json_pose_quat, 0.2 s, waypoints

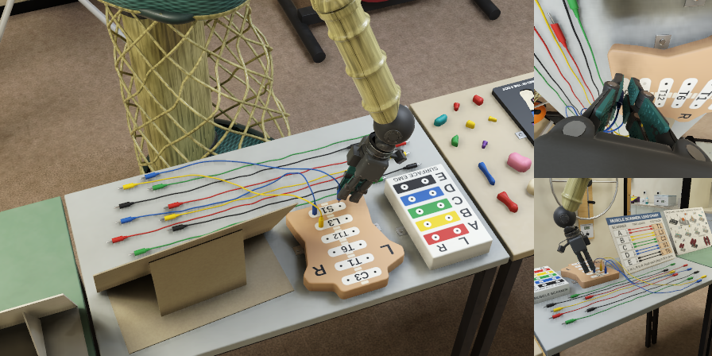R 669 -386 84, -31 -17 -94, 49 -87 0, 11. Camera 1133 -1498 1464, -35 57 -74, 86 50 -2
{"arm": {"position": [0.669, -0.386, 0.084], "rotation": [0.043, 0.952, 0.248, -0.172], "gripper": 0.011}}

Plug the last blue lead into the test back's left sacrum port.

{"arm": {"position": [0.672, -0.388, 0.084], "rotation": [0.046, 0.953, 0.248, -0.170], "gripper": 0.000}}
